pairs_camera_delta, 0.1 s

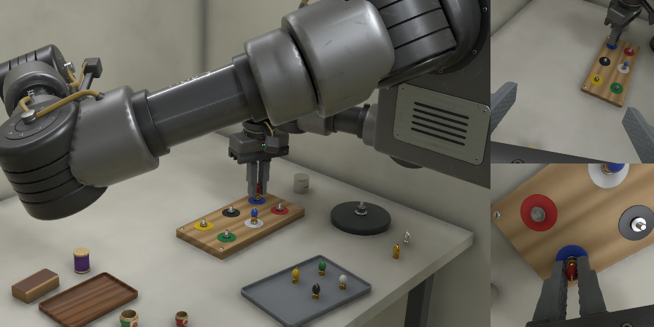R 24 51 1639, -3 91 42, -88 17 -44, 12. L -206 -29 1321, 26 25 93, 89 31 -33, 110. Base. Camera 771, 3 -91 -42

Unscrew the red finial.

R: position x=+1 y=-2 z=-2 rotation rx=+0.9 ry=-27.0 rz=-12.4 grip=-12 | L: position x=+0 y=+0 z=-1 rotation rx=+0.1 ry=+0.0 rz=+0.0 | base forward=+0 left=+0 turn_left=+0.0
